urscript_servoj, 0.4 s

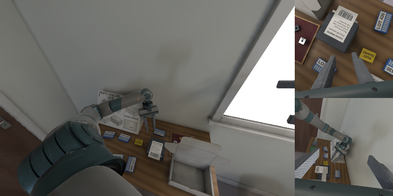R joints 65 30 -24 103 -62 85 -39, 543 -58 600, -18 93 -33, 95 25 19, 128. L joints 21 55 -23 110 -99 100 -83, 452 362 143, -16 -31 -93, -89 46 0, 42. Torso joints 893. Base. Camera 117 62 781, 56 55 -62, 70 -71 0
servoj([1.1278, 0.5152, -0.4167, 1.7958, -1.0854, 1.4828, -0.6843]) # right
rq_move(0) # right
servoj([0.3651, 0.9641, -0.3988, 1.9214, -1.7296, 1.7531, -1.4564]) # left
rq_move(171) # left
set_torso([0.893])
set_base([0.000, 0.000, 0.0000])

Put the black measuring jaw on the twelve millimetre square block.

servoj([1.1254, 0.5162, -0.4156, 1.8001, -1.0851, 1.4810, -0.6833]) # right
servoj([0.7730, 0.7450, -0.8805, 1.7344, -1.8032, 1.8229, -1.8482]) # left
set_base([0.000, 0.000, 0.0001])
